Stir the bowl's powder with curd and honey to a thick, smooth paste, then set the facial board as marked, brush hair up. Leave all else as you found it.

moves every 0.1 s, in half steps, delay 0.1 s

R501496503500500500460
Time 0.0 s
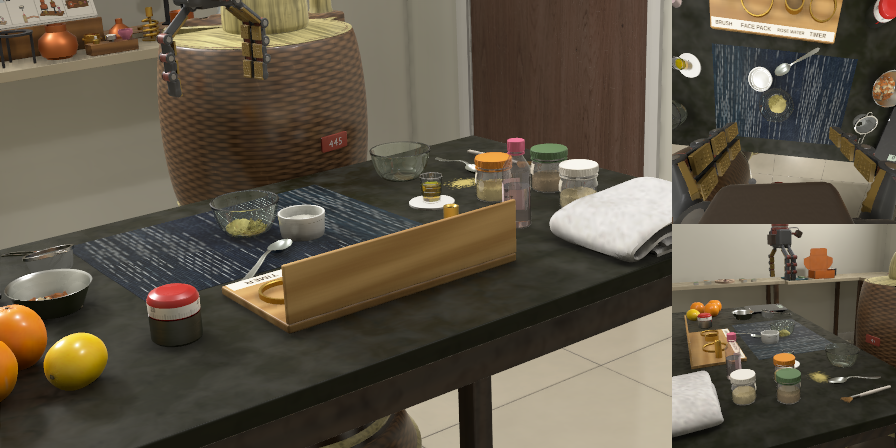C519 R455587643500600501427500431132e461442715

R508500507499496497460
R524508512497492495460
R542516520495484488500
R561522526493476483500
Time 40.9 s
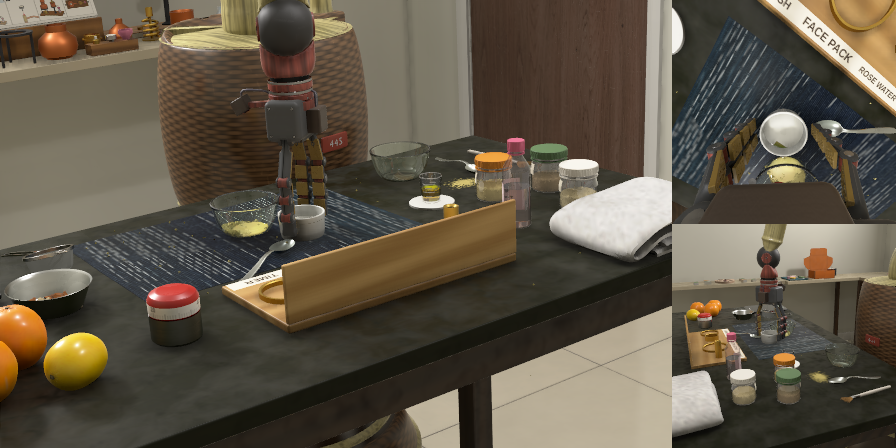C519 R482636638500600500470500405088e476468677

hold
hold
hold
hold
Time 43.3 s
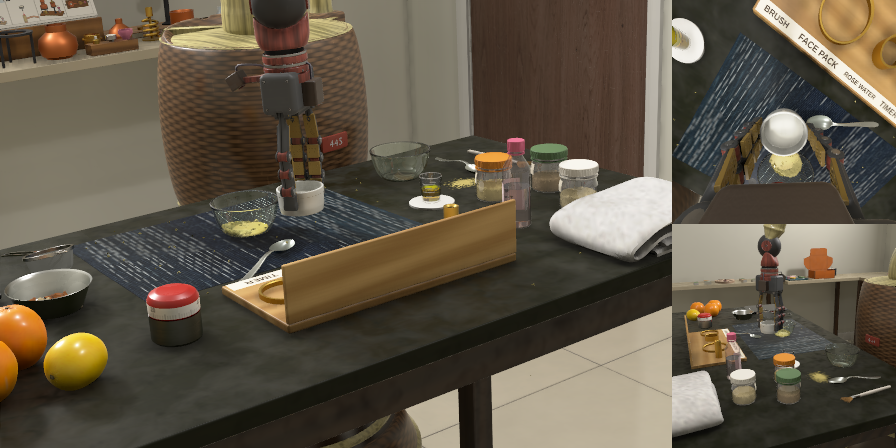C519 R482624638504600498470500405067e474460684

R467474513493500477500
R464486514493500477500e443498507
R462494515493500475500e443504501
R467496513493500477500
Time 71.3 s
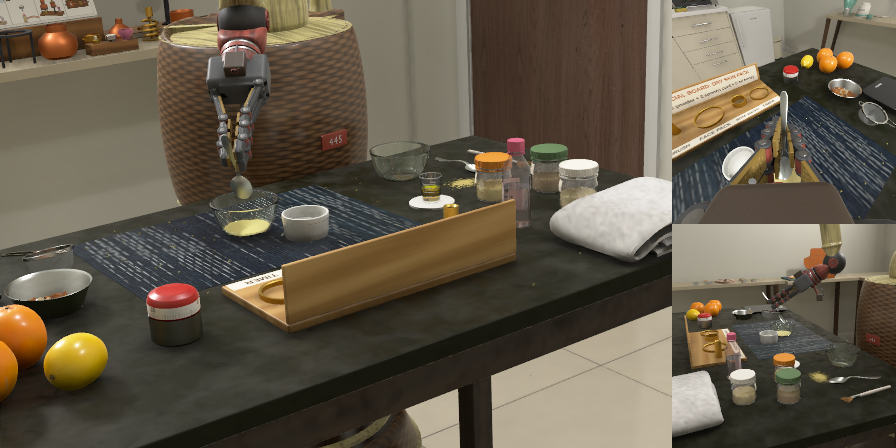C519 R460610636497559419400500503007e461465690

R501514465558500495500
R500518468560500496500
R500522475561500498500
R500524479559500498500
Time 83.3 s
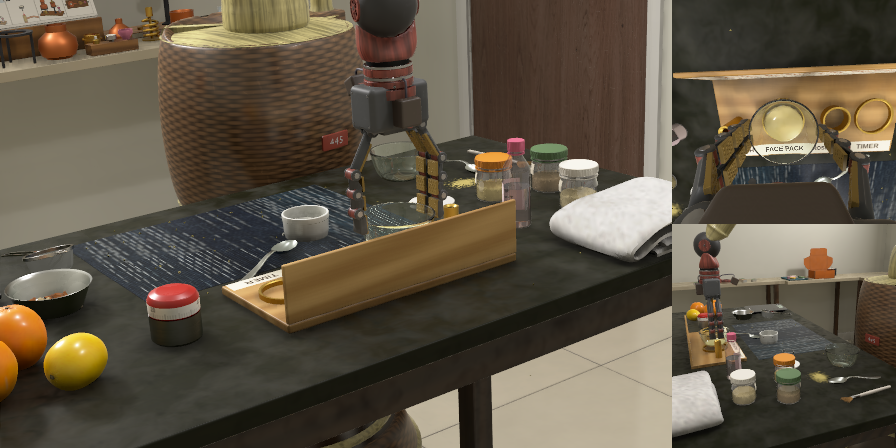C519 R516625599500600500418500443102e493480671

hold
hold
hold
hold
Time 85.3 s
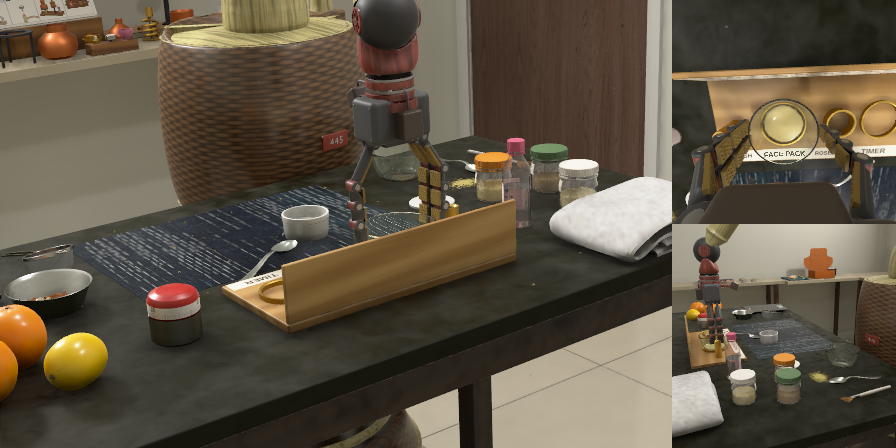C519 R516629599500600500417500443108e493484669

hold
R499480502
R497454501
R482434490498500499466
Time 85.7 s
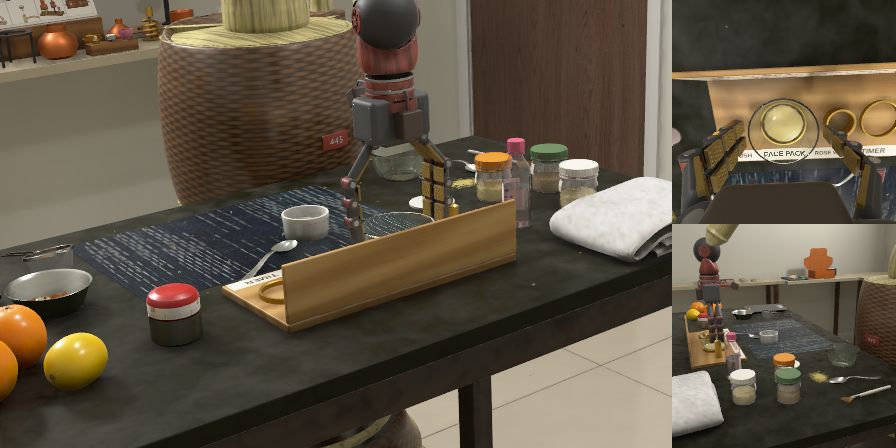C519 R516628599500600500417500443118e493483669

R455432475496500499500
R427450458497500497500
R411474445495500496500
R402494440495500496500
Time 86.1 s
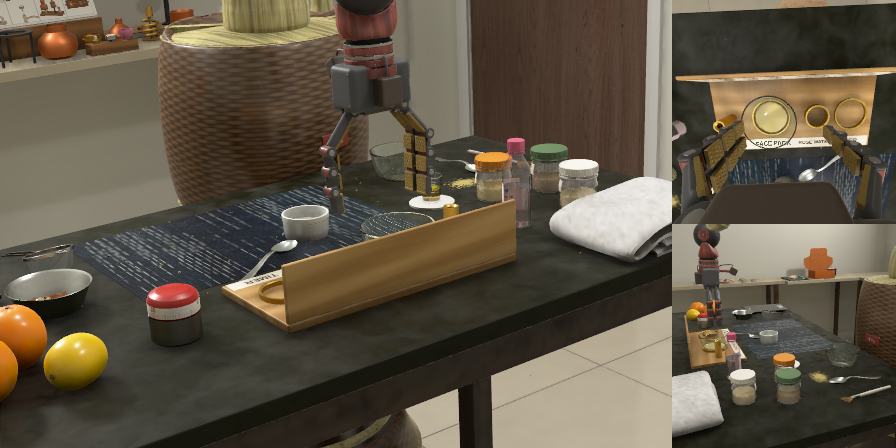C519 R506616592502600498418500443117e484477670

R402498440494500498500
R403496442492500498500
R403494442492500498500
R402494444492500498500
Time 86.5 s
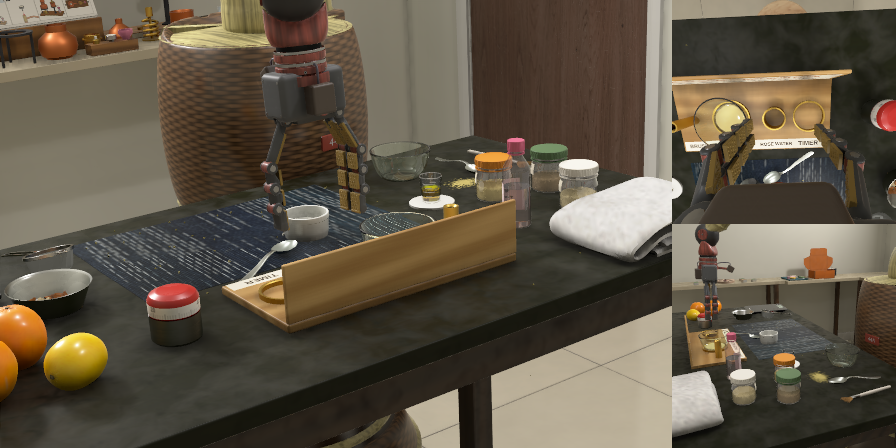C519 R489616581504600495418501443091e475480667

R401496441492500498500
R402496440492502498500
R402496440492502498500
R405496443492500498500
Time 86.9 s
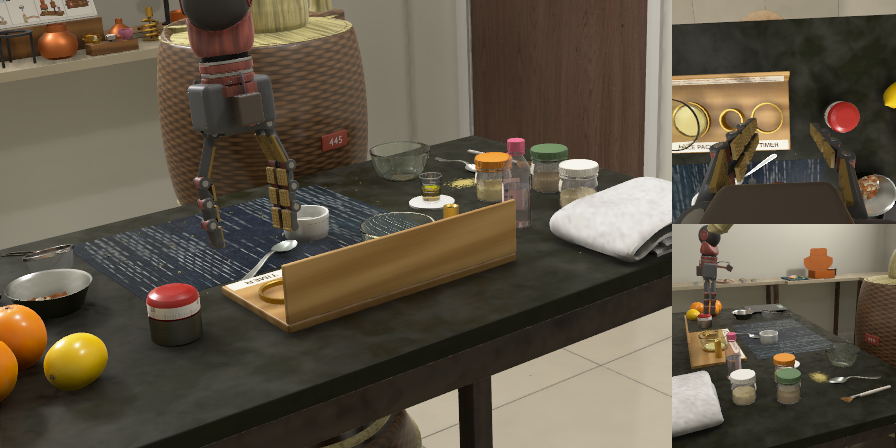C519 R469616568507599491418501443084e463487662

R408496446492500498500
R423504453494500498500
R446518464494500498500
R473522479
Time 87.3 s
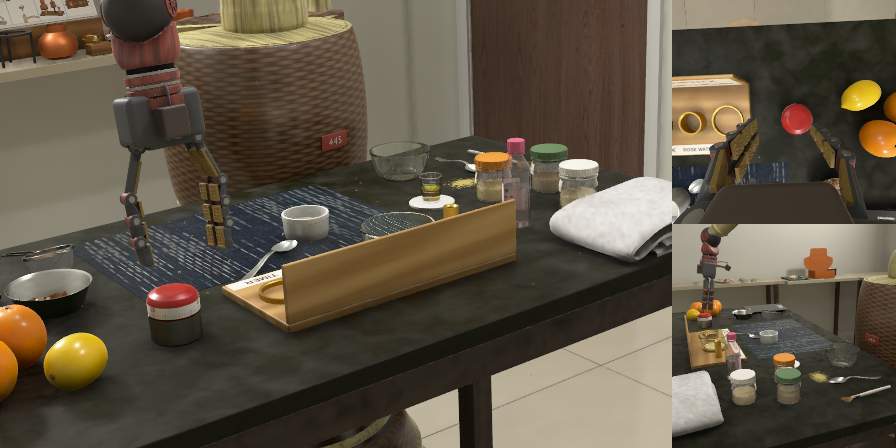C519 R449617555509599487418501443084e451500657

hold
R499498502
hold
hold
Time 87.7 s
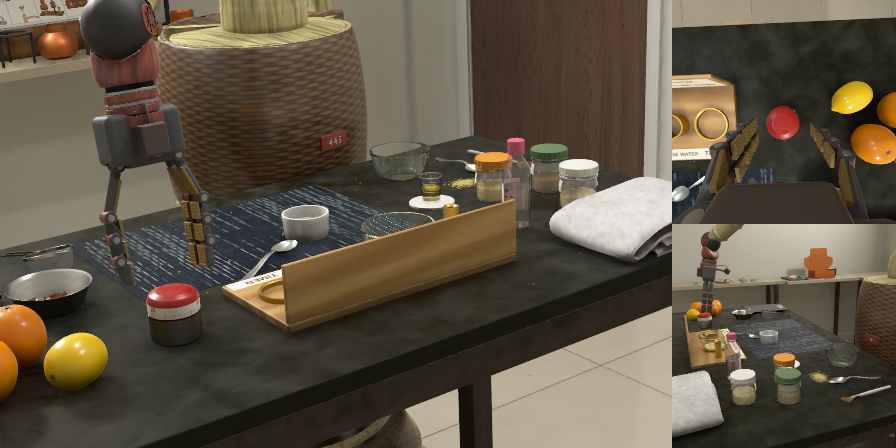C519 R447620553510599486418500443084e451502656

hold
hold
R504514501
R504532499
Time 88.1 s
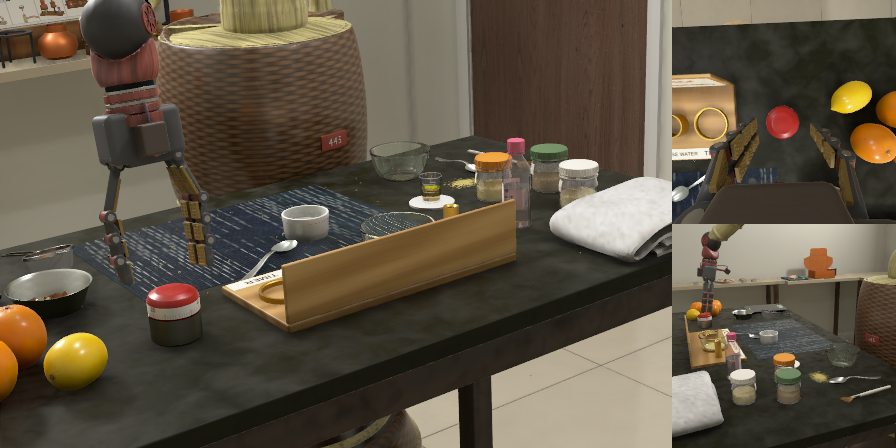C519 R446620553510599486418500443084e451503656

R506548500
R505548497
R504540499
R504528501
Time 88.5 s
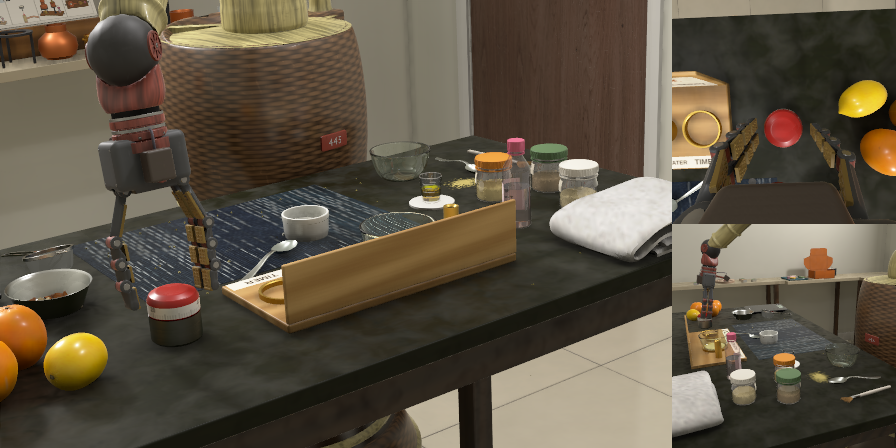C519 R447629552510599486418500443084e451509654

R502516501
R501512503
R501506503
hold
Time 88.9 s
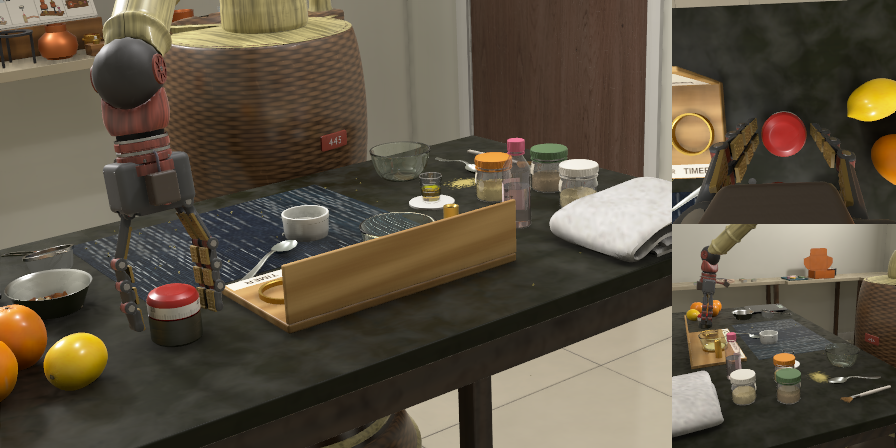C519 R448635552510599486418500443084e451514653

hold
R499494502500500500470
hold
hold
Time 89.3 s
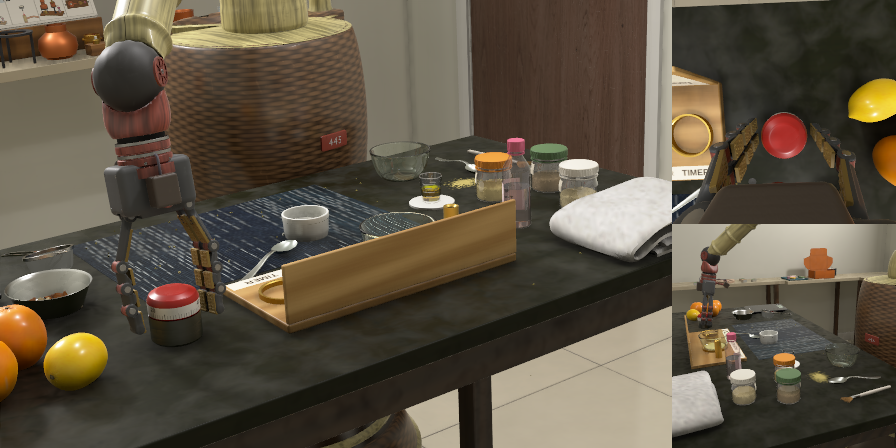C519 R448635551510599486418500443084e451514653

R501496504
hold
hold
hold
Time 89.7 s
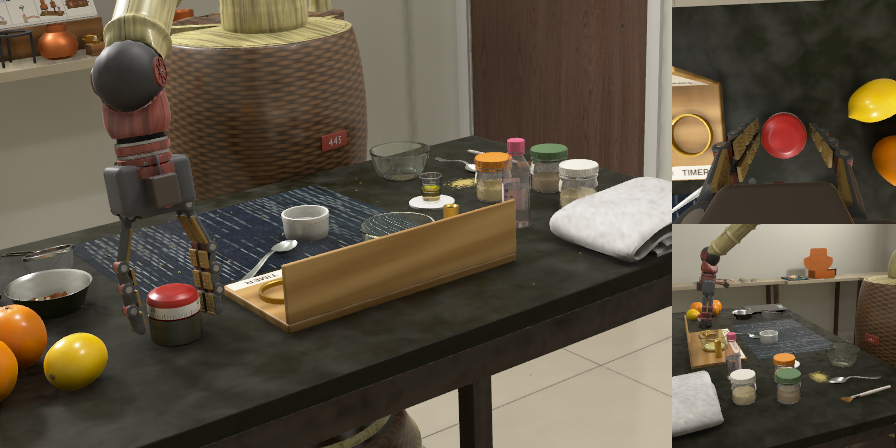C519 R448635552510599486418500443077e451514653

hold
hold
hold
hold
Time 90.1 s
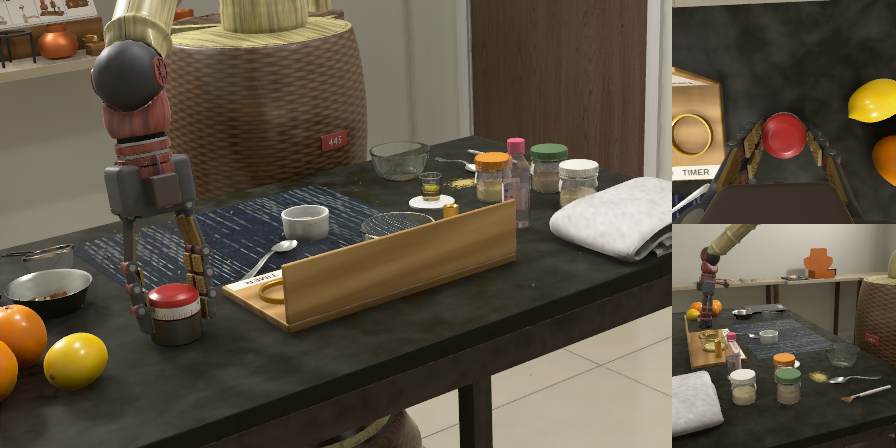C519 R448635552510599486418500443061e451514653

R499496504500500500490
hold
hold
hold
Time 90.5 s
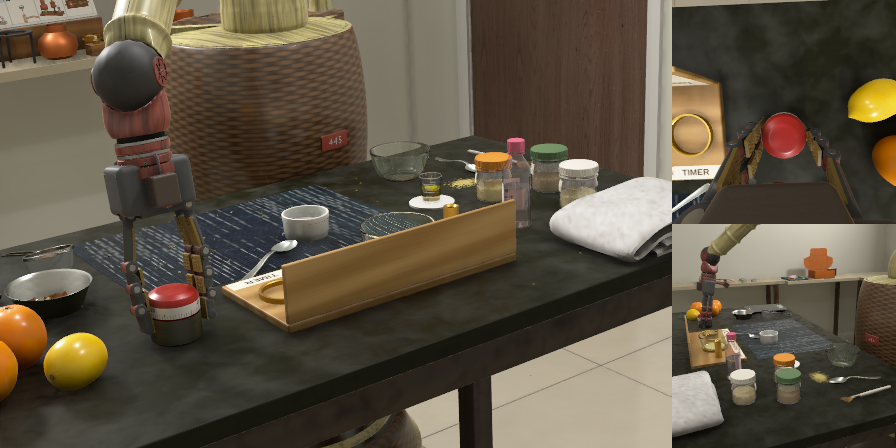C519 R448635552510599486418500443061e451514653

hold
hold
R501496503
hold
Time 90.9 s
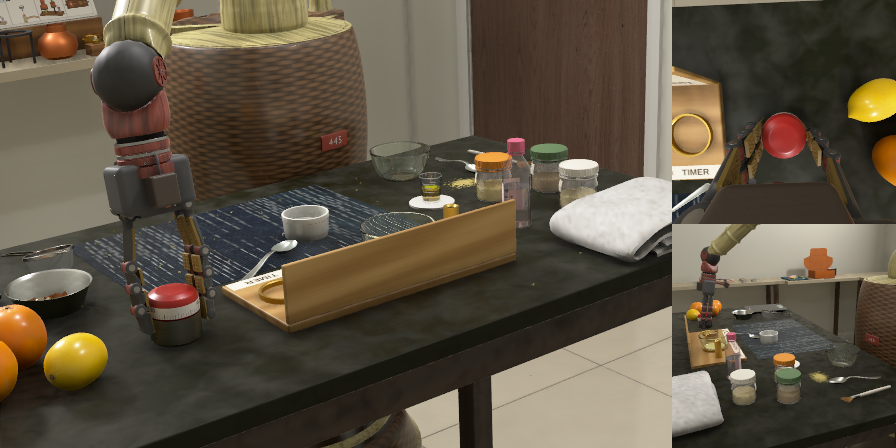C519 R448635552510599486418500443060e451514653

hold
R501470503
R505444506
R519424514
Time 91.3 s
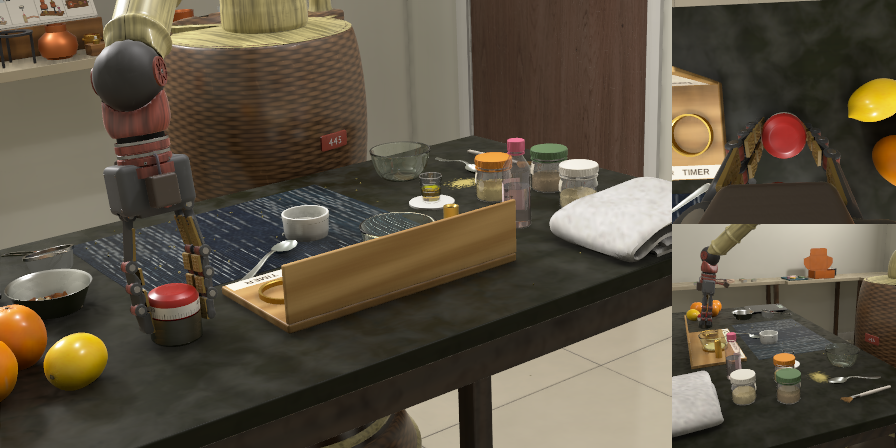C519 R448634552510599486418500443060e451513653

R537432530
R560456544
R577482554
R588500561
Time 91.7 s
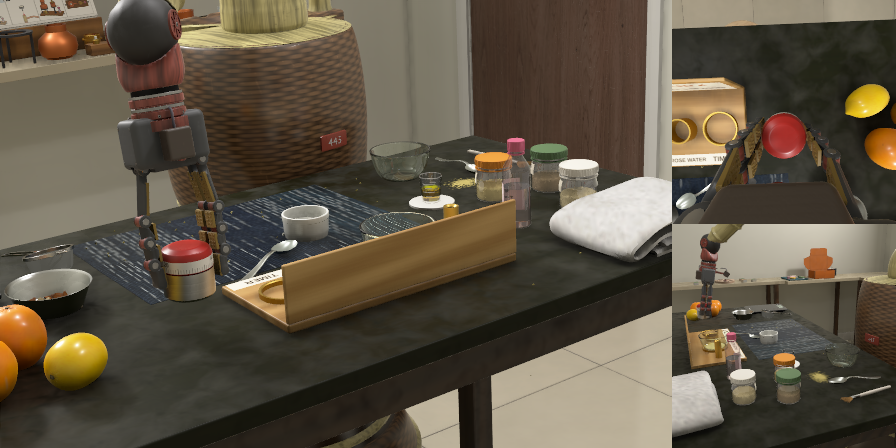C519 R457622558509598485417500444060e458496658

R588500559
R582498558501500498500
R577504556
R556518541
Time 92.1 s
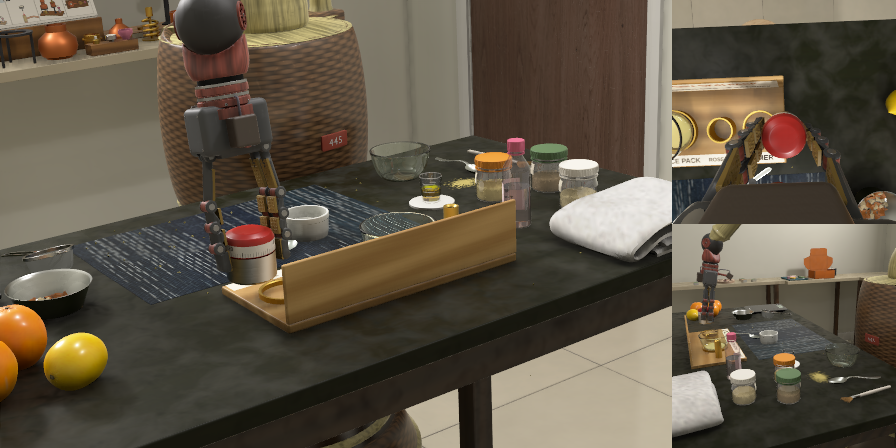C519 R474623569509598485417499444060e467487663

R534530525
R515524513
hold
hold
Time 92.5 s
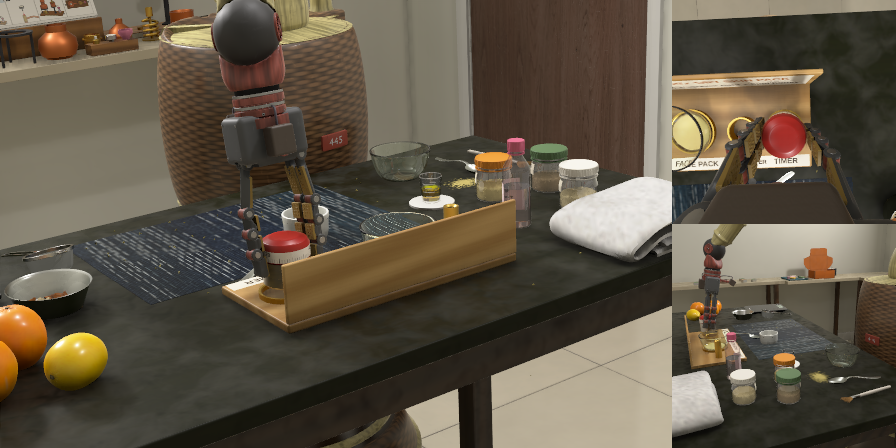C519 R481629574510599486417500444060e469489662

hold
hold
hold
R497500503
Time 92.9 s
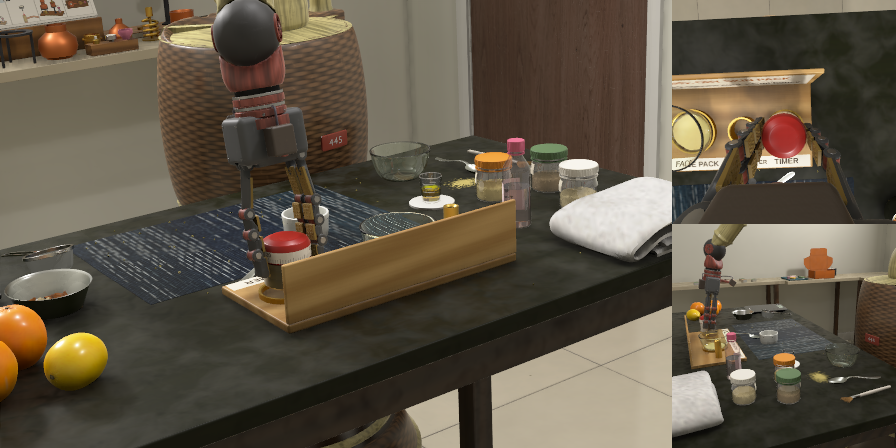C519 R481628574510599486417500444060e469489663

R494506506
R494510506
R497510503
R499508502
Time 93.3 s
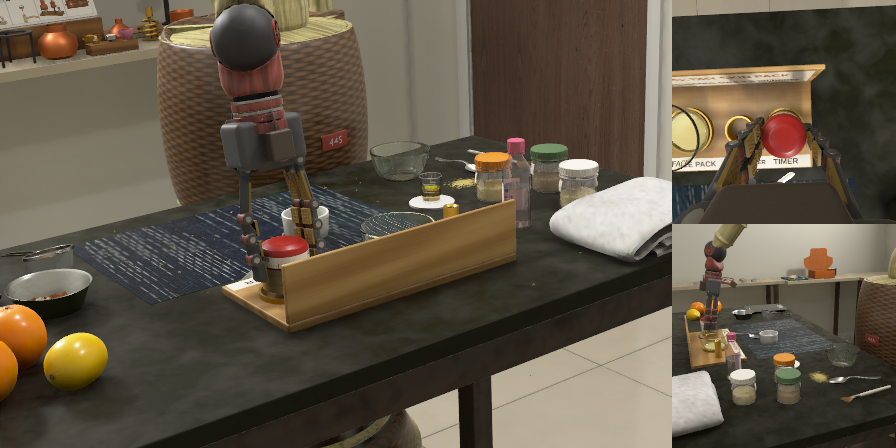C519 R480630574510599486418500443060e469490662

R501506503
R501502503
hold
hold
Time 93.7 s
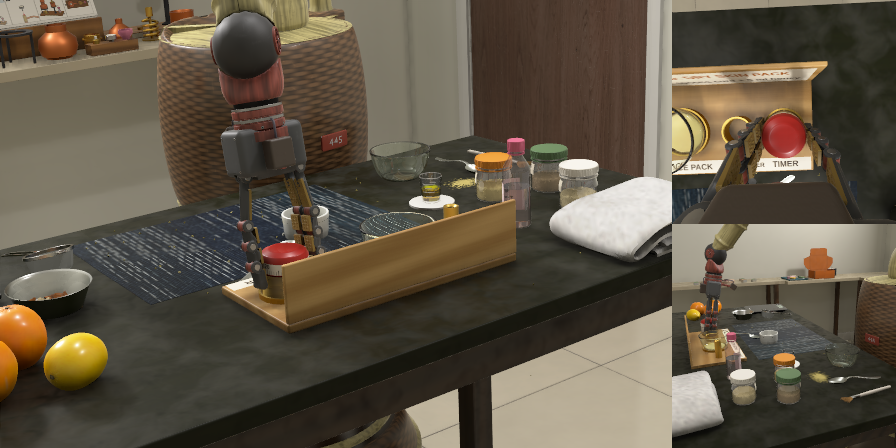C519 R480632574510598486417500444060e469491662

R499500502500500500517
hold
hold
hold
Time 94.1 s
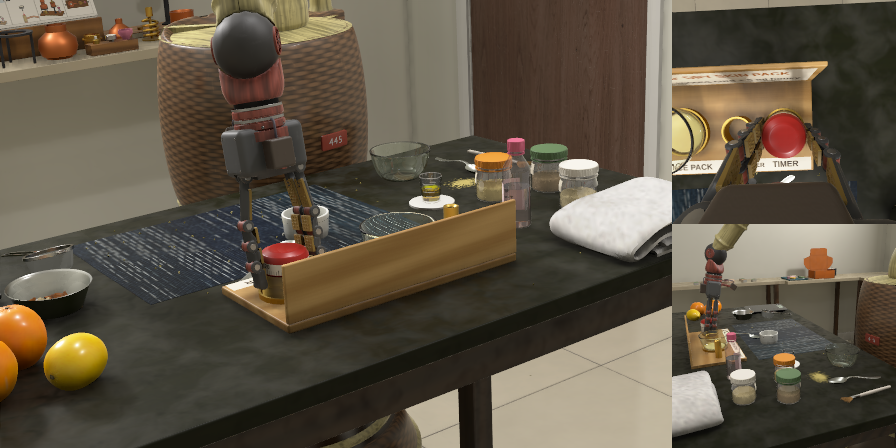C519 R480632574510599486417500444060e469491661

hold
hold
hold
hold
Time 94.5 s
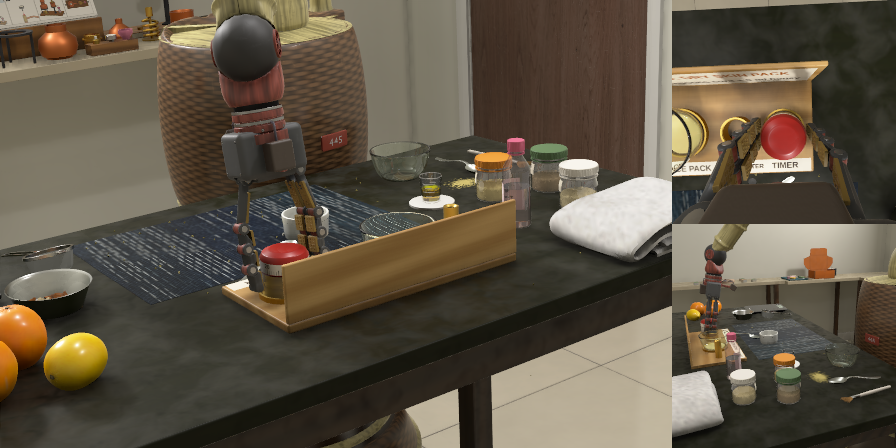C519 R480633574510599486417500444076e469492661

R498482506
R497460510
R496434513
R498416518
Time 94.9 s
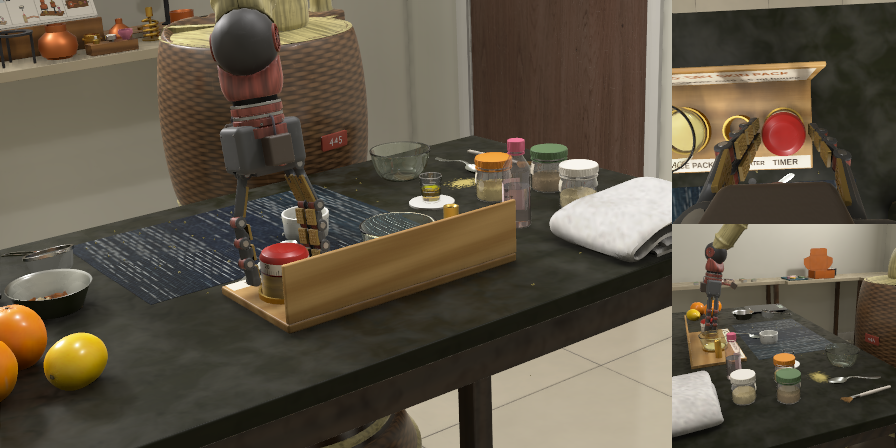C519 R480628575510598486417500444078e468486664

R516416530502500501486
R542428545
R568450557505500504500
R583468562505500504500
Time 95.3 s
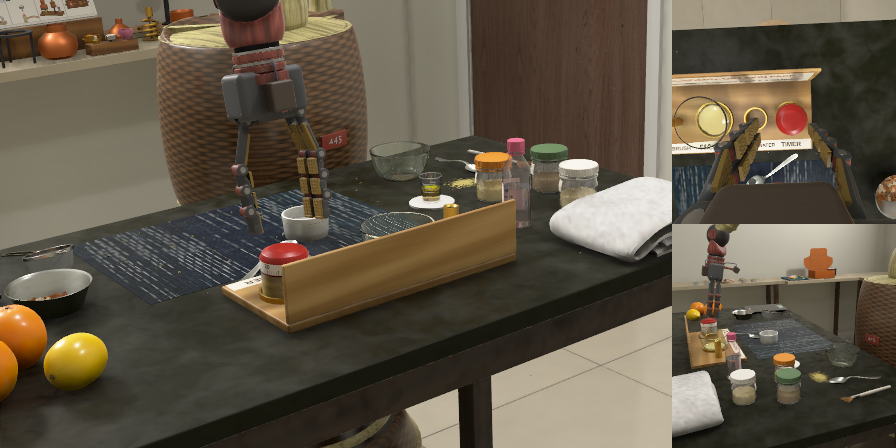C519 R483614580510599486417500444077e470476670

R589480564505500504500
R589484564506500502500
R589482564506500502500
R588482566506500502500
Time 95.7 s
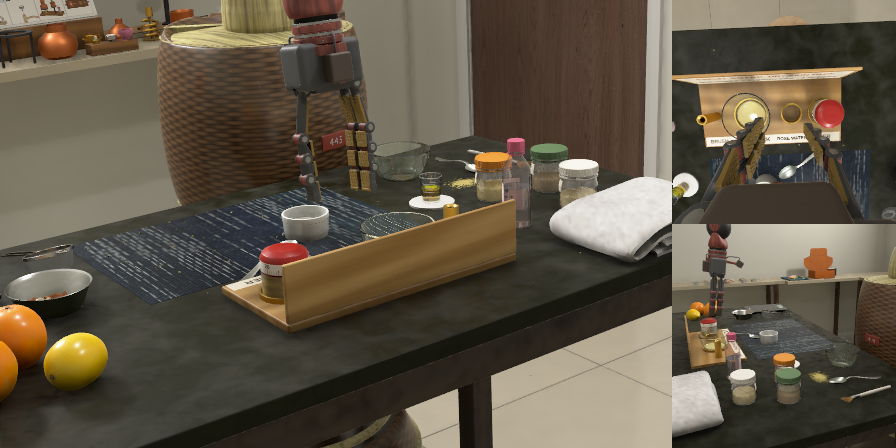C519 R500609593507599489417499444064e480469677

R588480566506500502500
R588482566506500502500
R589482564506498502500
R589484564506498502500
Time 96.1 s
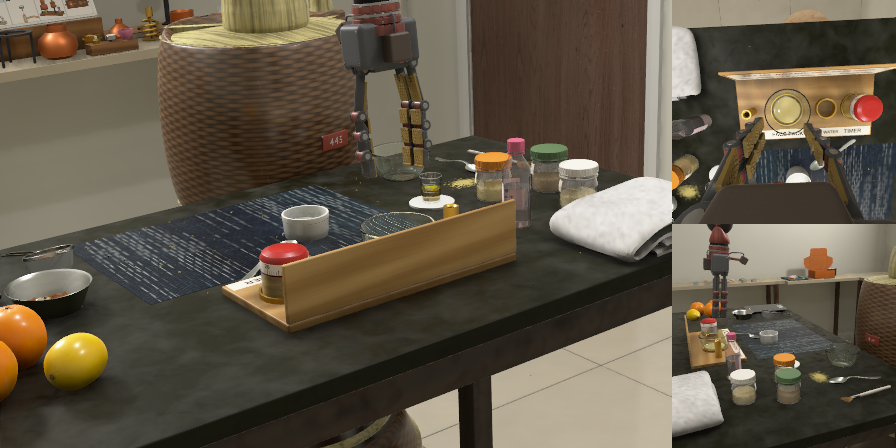C519 R518606606504600492417499444064e490464684

R589482564506500502500
R588482566506500502500
R589480564506500502500
R589480564506500502500
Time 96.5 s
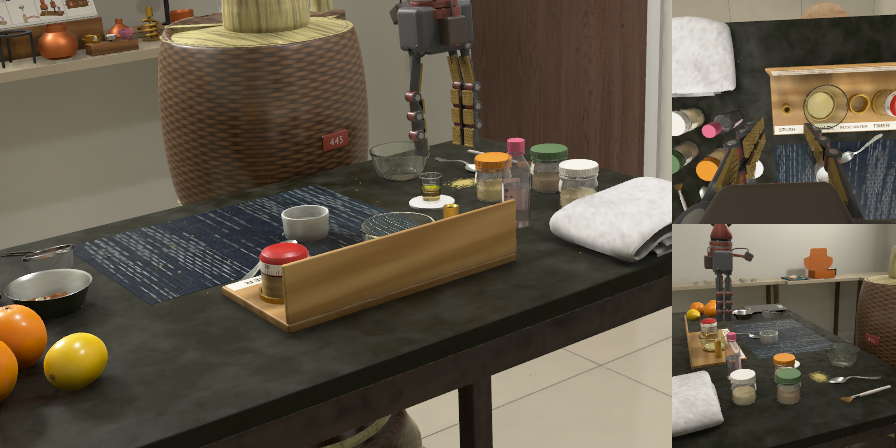C519 R536603618502600495417499444064e500461690

R585482563504500501500
R582486559504500501500
R568498551504500501500
R547514536504500501500
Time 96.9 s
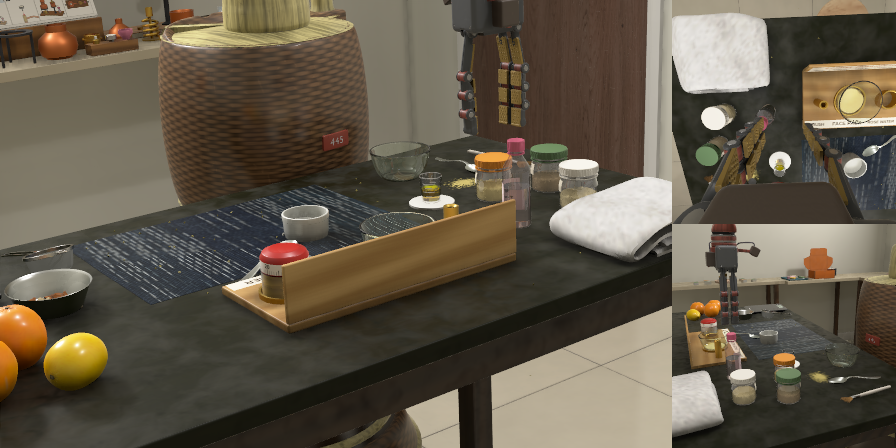C519 R554600631500600498417499444064e508460697

R525522520
hold
hold
hold
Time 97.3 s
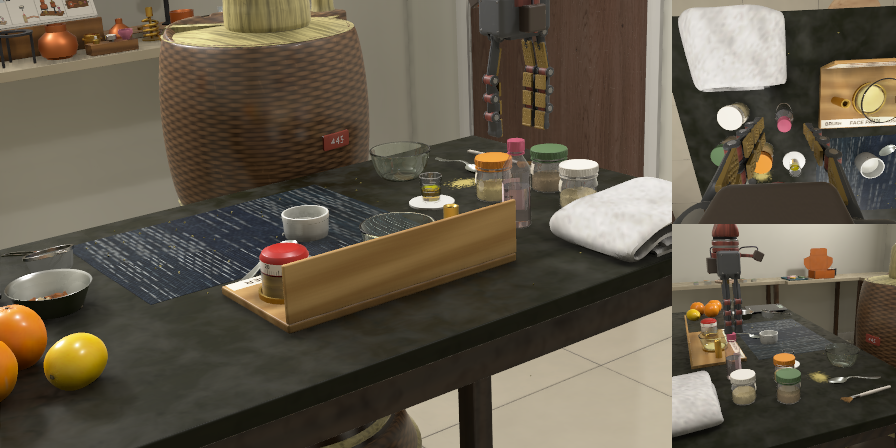C519 R561604636499600499417499444064e513462698

hold
hold
R499498502
hold
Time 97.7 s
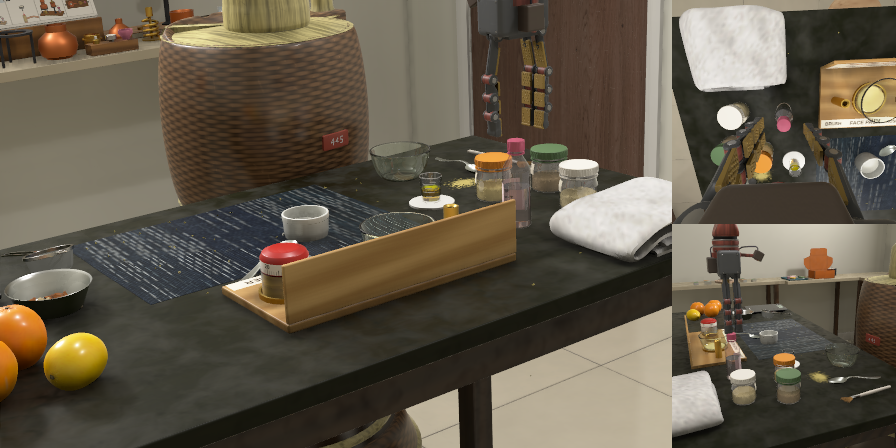C519 R561603636499600500417499444064e513462698

hold
R496496501
R496498501
hold
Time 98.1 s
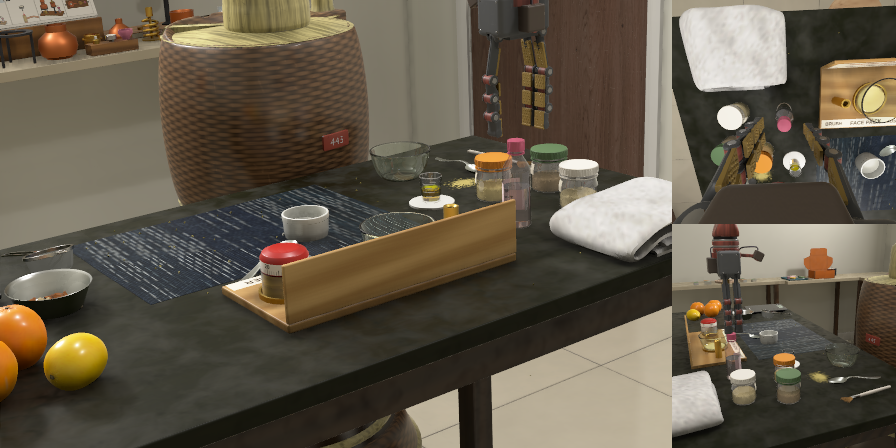C519 R561603636499600500417499444064e513462698

hold
hold
R499516502
R500538500
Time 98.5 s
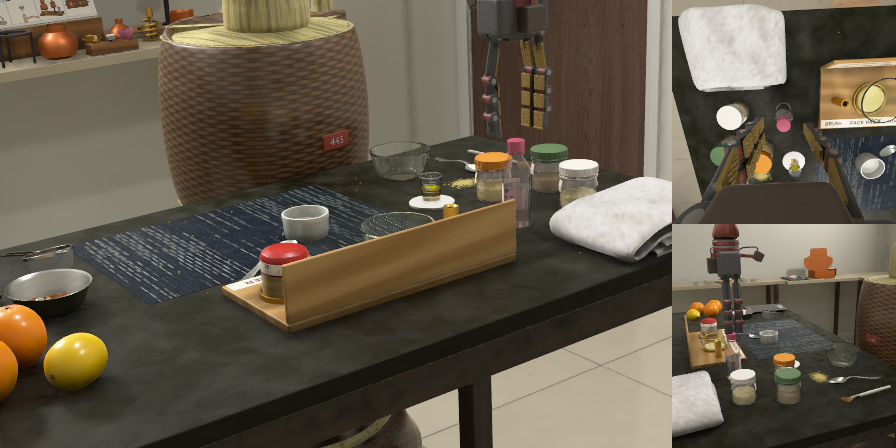C519 R561604636500600500417499444064e513463697

R500558500
R501560498501500498500
R497552501
R497538501
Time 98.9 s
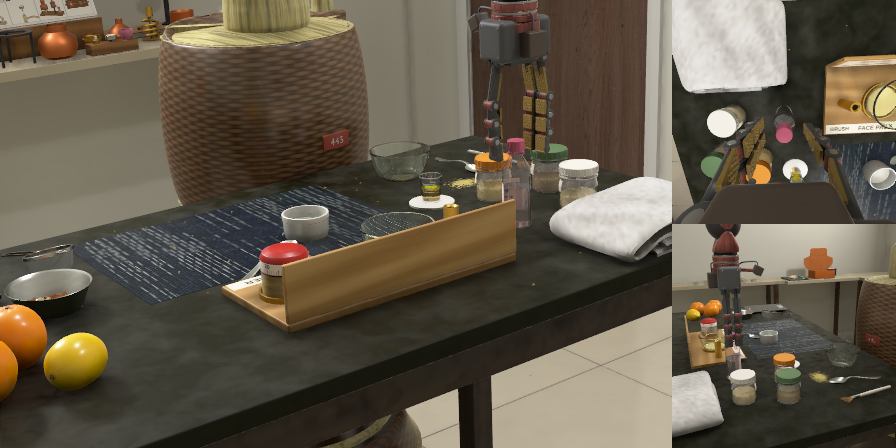C519 R561616636500600500417500444064e517470693

R497524501
R497516501
R497506501
hold
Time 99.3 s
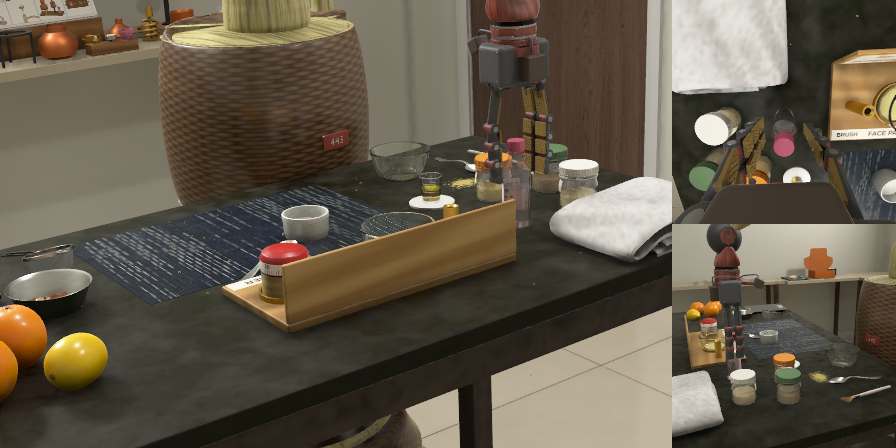C519 R561621636500600500417500444064e518473691

hold
R499498502500500500473
hold
hold
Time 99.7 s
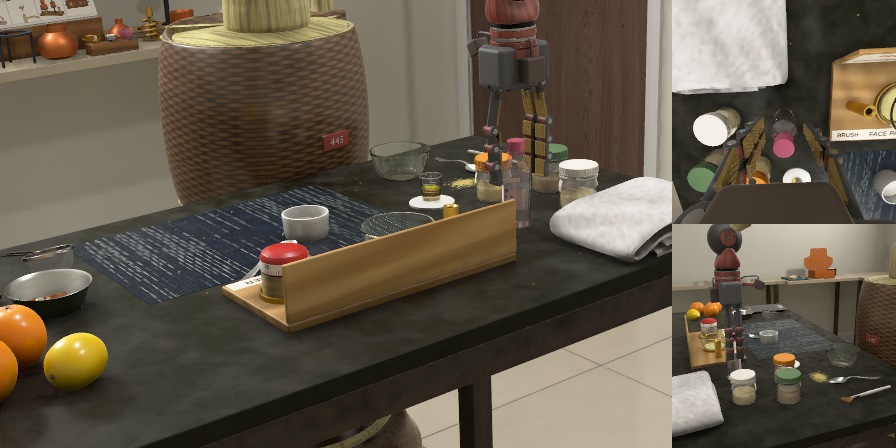C519 R561621636500600500417500444064e518473691

hold
R497496501
hold
hold
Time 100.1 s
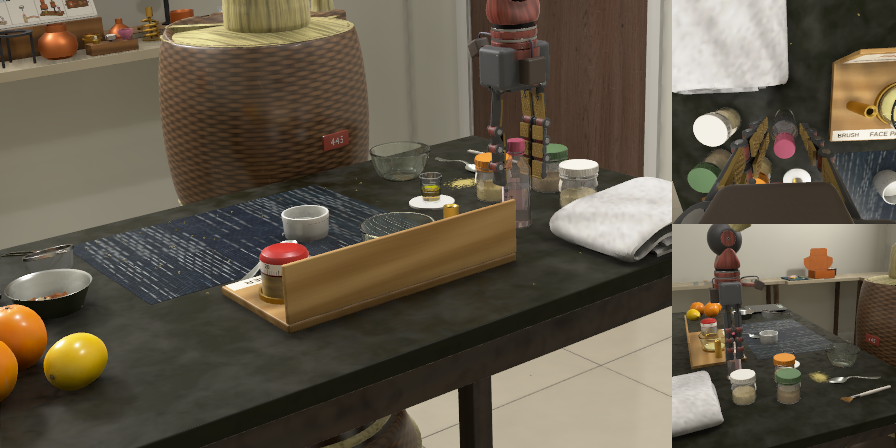C519 R561622636500600500417500444042e518473691

hold
hold
R497496501500500500496
hold
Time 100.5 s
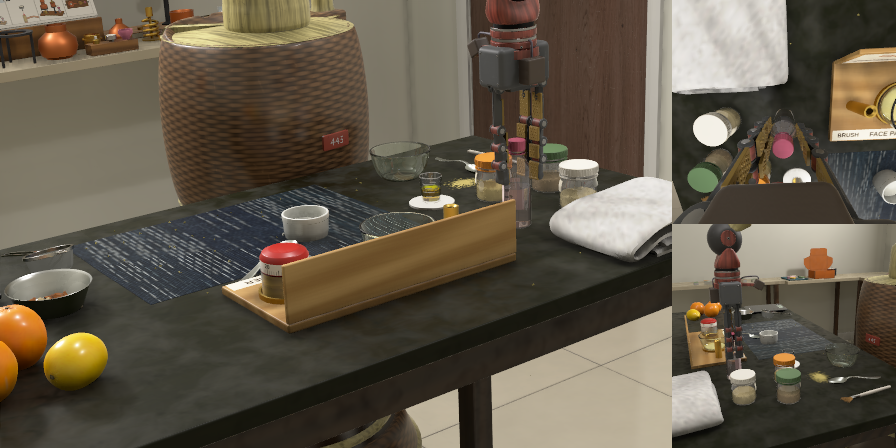C519 R561621636500600500417500444039e518473691

hold
hold
hold
hold
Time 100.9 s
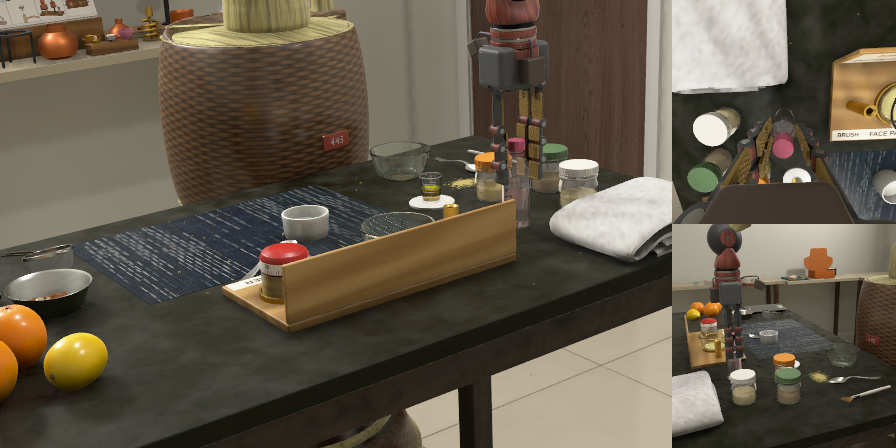C519 R561621636500600500417500444039e518473691

hold
R498474499
R498450499
R500426500
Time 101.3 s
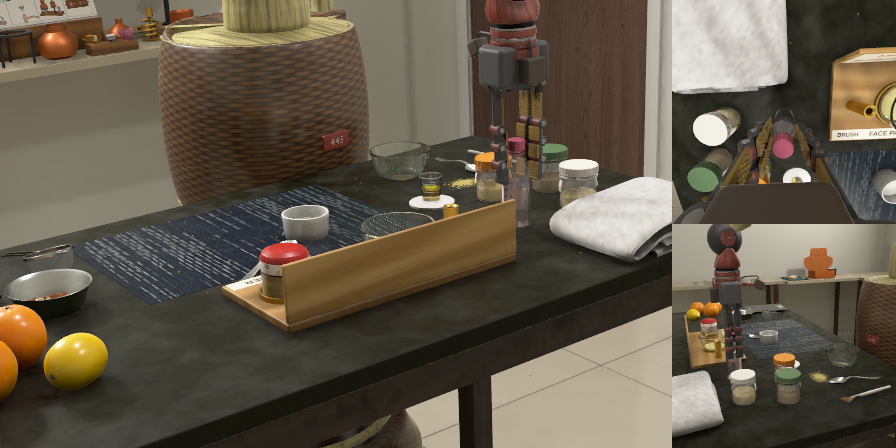C519 R561621636500600500417500444039e517472692

R497418501
R490416497
R479424487
R458446468
